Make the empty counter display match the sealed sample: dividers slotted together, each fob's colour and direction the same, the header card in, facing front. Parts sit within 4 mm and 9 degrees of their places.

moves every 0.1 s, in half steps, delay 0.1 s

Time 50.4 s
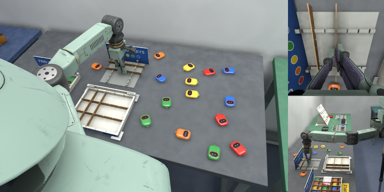C550 R455681448500600500469500405002e414619367

hold
R500488500
R500474500
R500468500
R502472499
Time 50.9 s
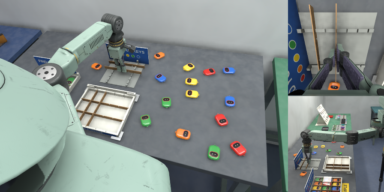C550 R455678448500600500469500405001e414617367

R502482499
hold
hold
hold
R497498490501490502500
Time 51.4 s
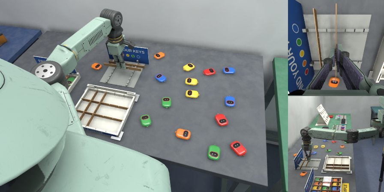C550 R455674448500600500469500405001e414615367

R493494472501478502500
R486486444503460503500
R481480423501444504500
R476476406502434506500
R476476396504426505500
